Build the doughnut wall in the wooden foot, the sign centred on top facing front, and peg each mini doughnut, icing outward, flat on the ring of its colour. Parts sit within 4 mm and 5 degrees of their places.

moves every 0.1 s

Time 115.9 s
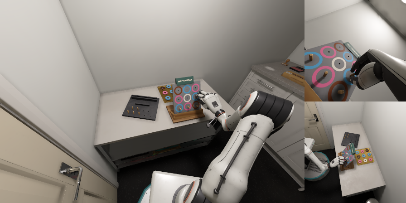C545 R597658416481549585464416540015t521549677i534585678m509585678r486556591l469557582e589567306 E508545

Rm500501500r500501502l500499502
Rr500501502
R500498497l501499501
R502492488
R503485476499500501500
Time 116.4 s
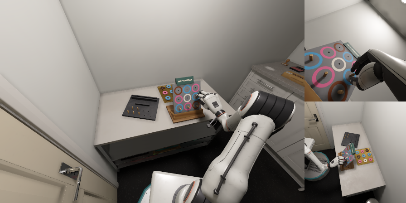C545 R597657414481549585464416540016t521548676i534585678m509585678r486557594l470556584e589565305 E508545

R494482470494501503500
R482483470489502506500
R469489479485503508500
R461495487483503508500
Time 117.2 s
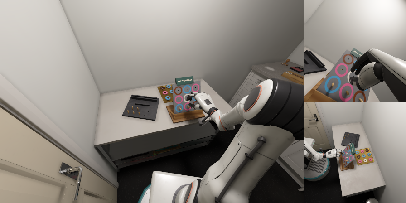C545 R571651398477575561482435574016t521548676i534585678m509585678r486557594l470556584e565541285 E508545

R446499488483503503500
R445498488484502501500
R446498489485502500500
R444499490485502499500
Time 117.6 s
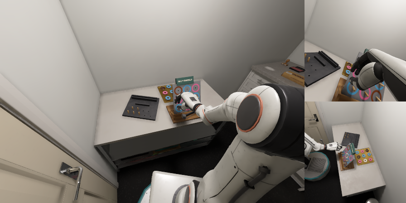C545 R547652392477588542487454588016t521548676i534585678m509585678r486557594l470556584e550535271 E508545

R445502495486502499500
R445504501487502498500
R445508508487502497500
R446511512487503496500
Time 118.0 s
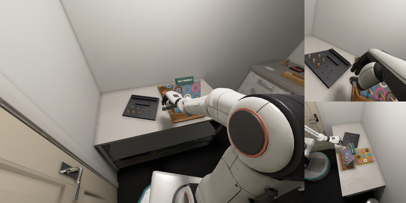C545 R523655392482595524489474596016t521548676i534585678m509585678r486557594l470556584e544534269 E508545

R448514513488504496500
R448514513490505495500
R449513513491507494500
R451511513493508494500
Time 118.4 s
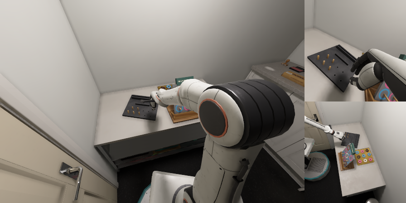C545 R501662396491599508496492600016t521548676i534585678m509585678r486557594l470556584e536537280 E508545

R452511512494509494500
R453513511495509494500
R454516511496510495500
R460519509498510496500
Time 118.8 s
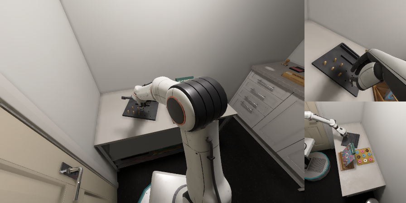C545 R481668401501600500510500599016t521548676i534585678m509585678r486557594l470556584e523545293 E508545

R473524506499507497500
R488526502500503499500
R497523500501501500500
R501517499
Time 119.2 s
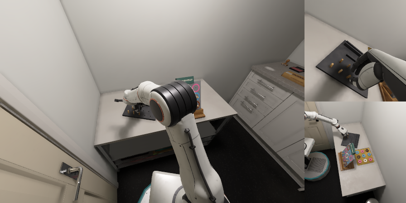C545 R473679403505600498517501599016t521548676i534585678m509585678r486557594l470556584e515553300 E508545

R502511499
R502508499
hold
R501500499
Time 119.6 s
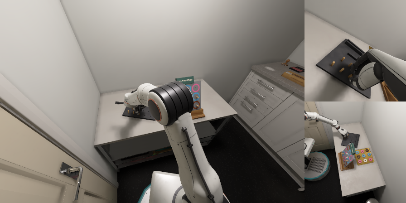C545 R473683403504600499517500599016t521548676i534585678m509585678r486557594l470556584e514554301 E508545

hold
hold
hold
hold
hold
R502499499
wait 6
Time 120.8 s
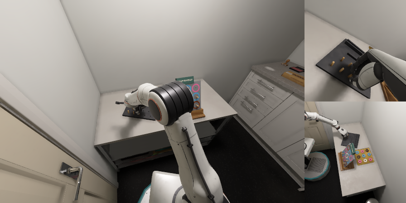C545 R474683403504600499517500599016t521548676i534585678m509585678r486557594l470556584e514554301 E508545

R500505499t500504500i500496500m500495500
R500510500
R500510500t500504500i500495500m500495500
R501505499t500504500i500495500m500495500
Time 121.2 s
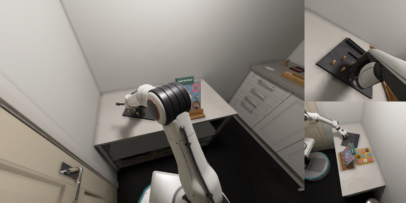C545 R474687403504600499517501599008t522552676i534581678m509580678r486557594l470556584e513556303 E508545

R501501499t500504500i500495500m500495500
Rt500504500i500495500m500495500
Rt500504500i500495500
Rt500502499i499499499m500499499r500500499
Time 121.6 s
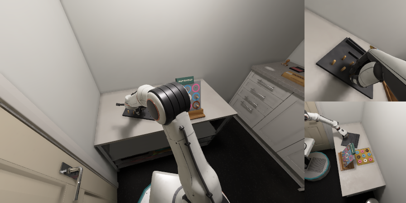C545 R474687403504600499517500599000t522555677i534576679m509575678r486557594l470556584e513556303 E508545

Rt500503499i499499499r500501496l500501497
Rt500506499i499497499m500497499r500500496l501500496
Rt500505499r500500496l501501496
Rr500501496l500501497
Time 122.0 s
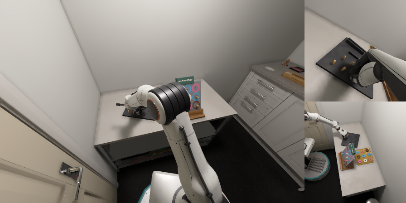C545 R474687403504600499517500599000t521556677i534576678m509574678r486557589l470556580e513556303 E508545

Rl500501497
Rr499501497
R500497499r499501498
R500486499
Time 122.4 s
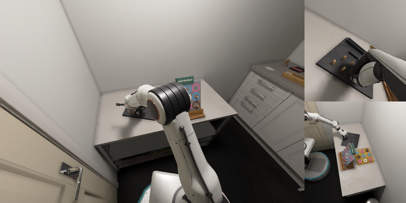C545 R474687403504600499517500599000t521556677i534576678m509574678r486558585l470557578e513556303 E508545

R502473499
R511462497500498503500
R522460496501495505500
R535463495503492508500
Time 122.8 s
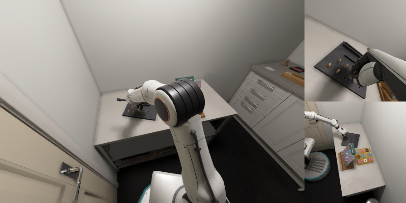C545 R478673403501600500513500599000t521556677i534576678m509574678r486559585l470557577e520548296 E508545

R544468493505490510500
R548472492507491511500
R546474492509492510500
R534481494507495507500
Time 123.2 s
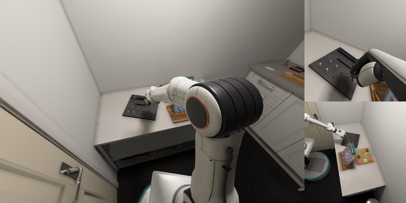C545 R495660401485598510500490600000t521556677i534576678m509574678r486559585l470557577e535538283 E508545

R519490495504497504500
R512495496503498503500
R513494497503499502500
R513494498503500502500
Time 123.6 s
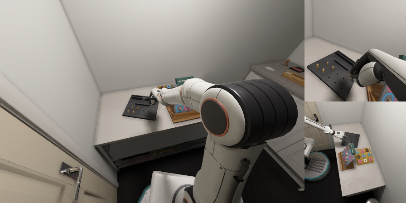C545 R502657400479597515497484599000t521556677i534576678m509574678r486559585l470557577e539537278 E508545

R513494498504499502500
R513494497504499502500
R515492496504499502500
R527487493508498504500
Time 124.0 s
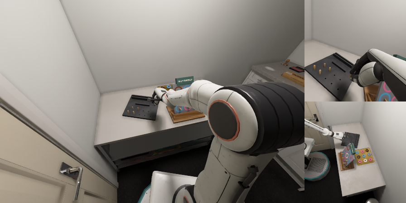C545 R507654399476595520496479598000t521556677i534576678m509574678r486559585l470557577e541535275 E508545

R543481492514497505500
R554481490517498505500
R555484490517499504500
R555489490517500503500
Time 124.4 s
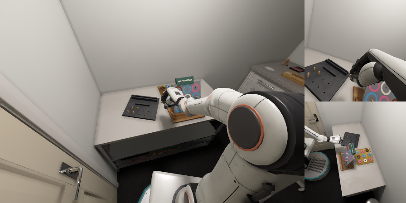C545 R527646397469586540495457590000t521556677i534576678m509574678r486559585l470557577e546534269 E508545

R555495491517501501500
R556500493517502500500
R556503495517503498500
R556507497517503497500
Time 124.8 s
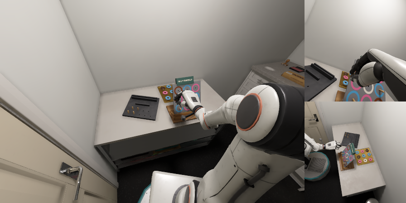C545 R551644395470573561497435576000t521556677i534576678m509574678r486559585l470557577e553536275 E508545

R555509500518503495500
R552511503517503494500
R548512505517503493500
R537514510515502493500
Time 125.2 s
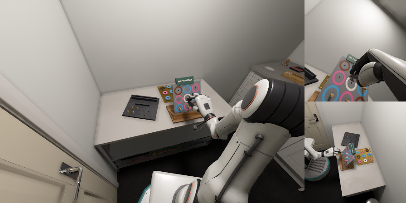C545 R573646397478557579493418557000t521556677i534576678m509574678r486559585l470557577e569545290 E508545

R526517515511502494500
R513515518507501496500
R503512517
R498508512
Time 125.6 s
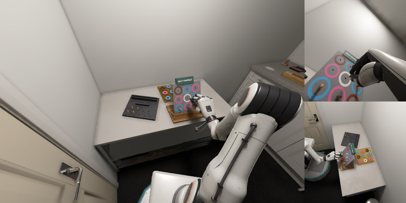C545 R580652404483548586488413547000t521556677i534576678m509574678r486559585l470557577e577555301 E508545

R497505507500501500500
R498502503
hold
hold
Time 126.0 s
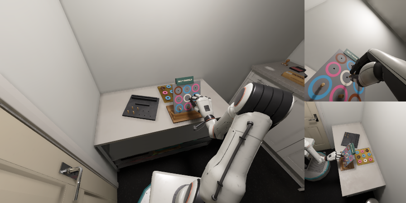C545 R579654406483548586489413547000t521556677i534576678m509574678r486559585l470557577e577557303 E508545

hold
hold
hold
hold
R499499499
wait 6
R497501501
R494504503
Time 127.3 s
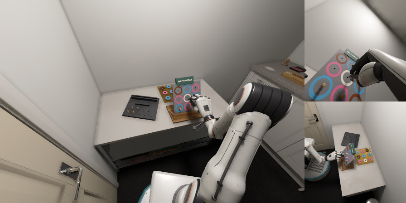C545 R578655407483549586489413547000t521556677i534576678m509574678r486559585l470557577e577557304 E508545

R495504504
R498501504
R500499503
R500499502
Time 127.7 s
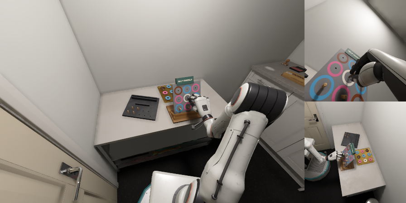C545 R578656409483548586489413547000t521556677i534576678m509574678r486559585l470557577e577558305 E508545

R500500502
R500500502
R499500502
R499501501
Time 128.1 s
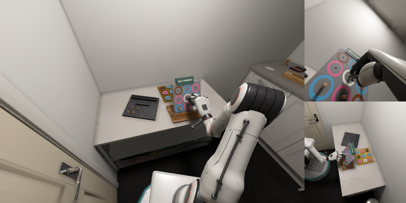C545 R577656410483549586489413547000t521556677i534576678m509574678r486559585l470557577e577558306 E508545

hold
hold
hold
hold
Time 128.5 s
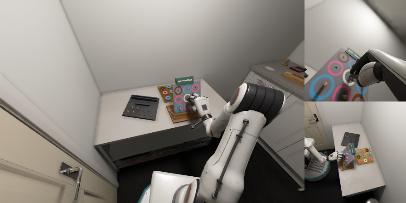C545 R578656410483548586489413547000t521556677i534576678m509574678r486559585l470557577e577559306 E508545

hold
R500500501501499500500
R500501502501499501500
R500502503500498501500
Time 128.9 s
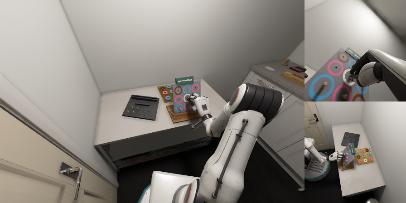C545 R577657411482548586489412547000t521556677i534576678m509574678r486559585l470557577e577560307 E508545

R499501503500498501500
hold
R500500500
hold
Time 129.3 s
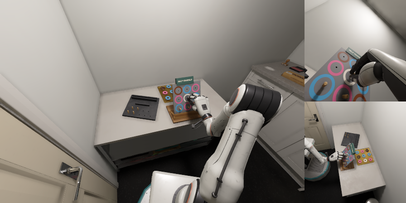C545 R577657412480548586489412546000t521557677i534576678m509574678r486559585l470557577e578561308 E508545

R499500500
hold
hold
hold
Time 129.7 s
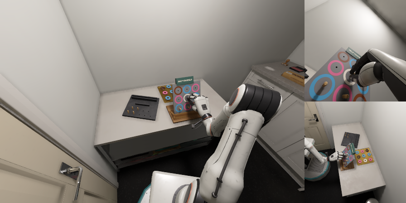C545 R577657412480548586489412546000t521557677i534576678m509574678r486559585l470557577e578561308 E508545

hold
hold
hold
hold
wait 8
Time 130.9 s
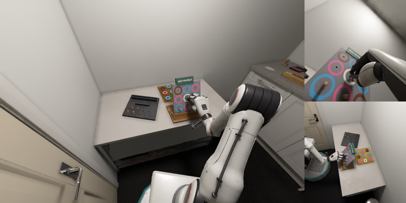C545 R577657412480548586489412546000t521557677i534576678m509574678r486559585l470557577e578561308 E508545

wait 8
Rm500498499
Rt500502499i499499499m500501499r500500501l501500501
Rt500497500i500504500m500506500r500500503l501498503
Rt500492500i500508500m500510500l501498504
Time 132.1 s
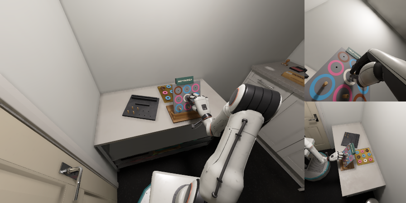C545 R577658412480548586489412546000t521556676i534577678m509575677r486558587l470557579e578561308 E508545

R500499499t500491500i500509500m500510500r500500503l501498504
Rt500494500m500507500r500500503l500500503
Rt500498500i500502500m500502501r500500503l500500503
Rr500500503
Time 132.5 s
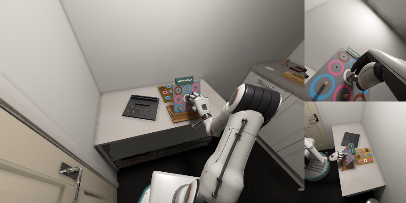C545 R577658412480548586489412546017t521548676i534586678m509586678r486558591l470555583e578561308 E508545

R500498498
R502493489r500499502
R504486478
R495481471496500502500
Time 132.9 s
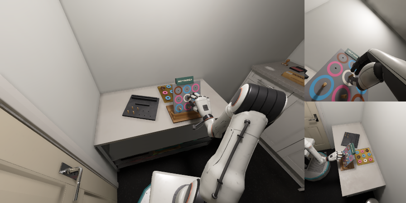C545 R578655408480548586489412546016t521548676i534585678m509585678r486557594l470555584e578558305 E508545

R481480472490499505500
R464484480485498506500
R453489488482498505500
R447492493482498504500
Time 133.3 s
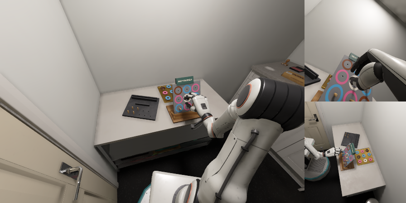C545 R565649399475562574495422563016t521548676i534585678m509585678r486557594l470555584e565544291 E508545

R444493495482497502500
R445496498482497501500
R446498501483497500500
R446501505484497498500
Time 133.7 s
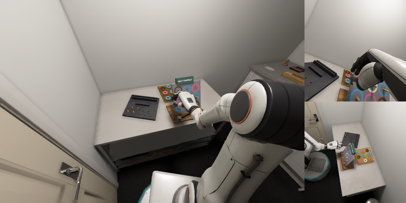C545 R541649397471579554493442581016t521548676i534585678m509585678r486557594l470555584e551536277 E508545

R445504509484497497500
R445507512484498496500
R445509514484499495500
R446511516485500494500
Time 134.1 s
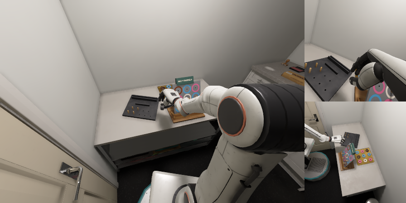C545 R518654400475591532488464593016t521548676i534585678m509585678r486557594l470555584e544536276 E508545

R447512518486501493500
R459509514490501494500
R476505509495501496500
R487502506498501498500
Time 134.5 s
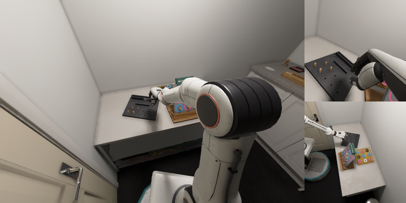C545 R501659405484597517487480597016t521548676i534585678m509585678r486557594l470555584e538538284 E508545

R488502505498501499500
R488503505497501499500
R488503505497501498500
R488502505498501498500
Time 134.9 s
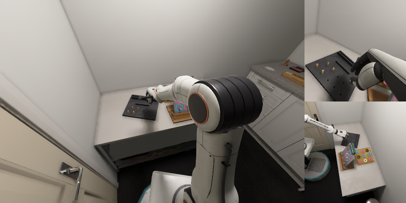C545 R495661407487598513489485598016t521548676i534585678m509585678r486557594l470555584e535540288 E508545

R485503506498502497500
R472508510495504495500
R458513516493507492500
R451517517492508491500
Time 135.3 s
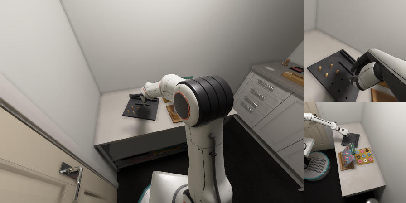C545 R484665412495600506494494600016t521548676i534585678m509585678r486557594l470555584e527546295 E508545

R453519516494509492500
R467524511497507495500
R482528505499504497500
R494525501
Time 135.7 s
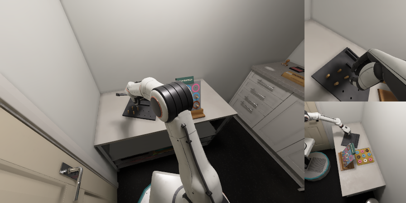C545 R470676416504600498504502600016t521548676i534585678m509585678r486557594l470555584e515558306 E508545

R499520500
R501513499
R501508499
R501503499
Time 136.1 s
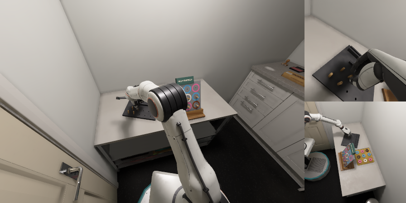C545 R469682417504600499504501600016t521548676i534585678m509585678r486557594l470555584e513560308 E508545

hold
hold
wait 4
R502499499
hold
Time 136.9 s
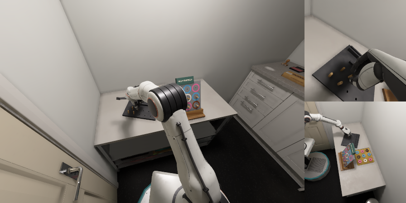C545 R469683417504600499504501600016t521548676i534585678m509585678r486557594l470555584e513560309 E508545

hold
hold
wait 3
R501505499t500505500i500494500m500494500
R501511499
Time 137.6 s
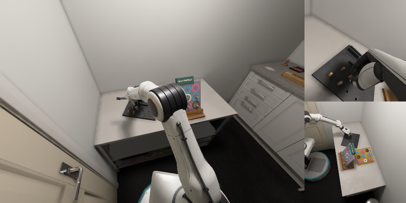C545 R470684417504600499504501600013t521549677i534584678m509584679r486557594l470555584e513561309 E508545

R501510499t500504500i500494499m500494499
R501504500t500504500i500494499m500494499
R501501499t500504500i500495500m500495500
Rt500504500i500496500m500496500
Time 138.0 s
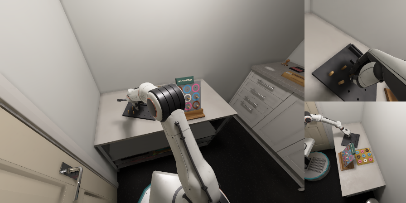C545 R470687417504600499504501600000t521554677i534576678m509575678r486557594l470555584e512562310 E508545

Rt500501499i499500499m500500499
Rt500503498i499500499m500500498r500500497l500501497
Rr500500496l501501496
Rt500504499i500498500m500498500r500500496
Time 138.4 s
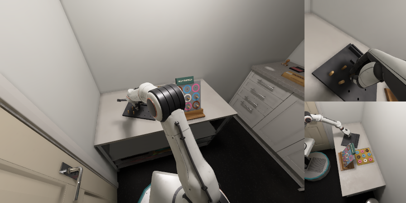C545 R470687417504600499504501600000t521556676i533577678m509576677r486557591l470556582e512562310 E508545

Rr500500496l501501496
Rr500501496
hold
Rr500501498l500500499
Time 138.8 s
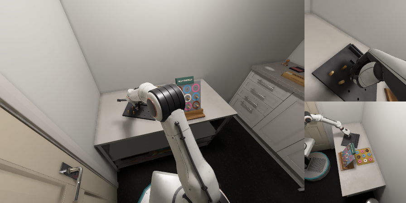C545 R470687417504600499504501600000t521556676i534576678m509575678r486558586l470557578e512562310 E508545

R501496499
R501485499
R503471498
R513461495502495501500
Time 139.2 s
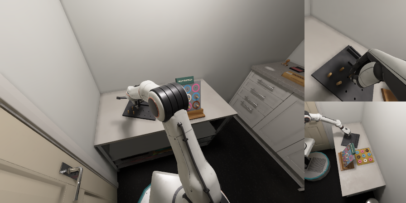C545 R470679416504600500503500600000t522556676i534576678m509575678r486558585l470557577e514559308 E508545

R526461491504489503500
R537468489506486505500
R543476487508485506500
R543482486509486505500
